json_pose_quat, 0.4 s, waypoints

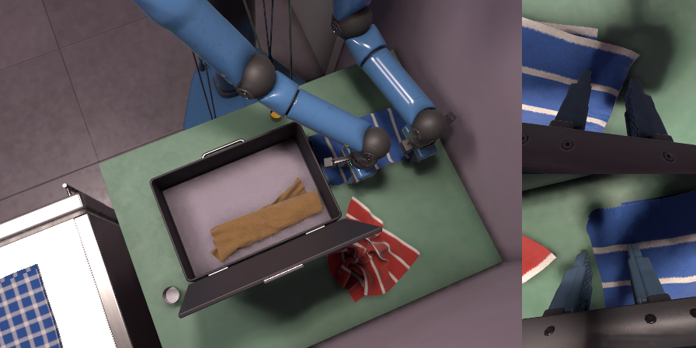R 480 129 29, 4 -13 -99, -100 -2 -4, 41. L 488 320 30, 4 11 -99, 100 2 4, 39. Base. Camera 674 -210 1339, -21 8 -97, 37 93 0
{"right": {"position": [0.480, 0.129, 0.029], "rotation": [0.031, 0.711, -0.700, 0.059], "gripper": 0.041}, "left": {"position": [0.488, 0.320, 0.030], "rotation": [0.023, -0.698, -0.714, -0.053], "gripper": 0.039}, "base": [0.000, 0.000, 0.000]}

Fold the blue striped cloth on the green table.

{"right": {"position": [0.484, 0.132, 0.016], "rotation": [0.062, 0.715, -0.696, 0.026]}, "left": {"position": [0.491, 0.319, 0.015], "rotation": [0.052, -0.700, -0.712, -0.018]}}
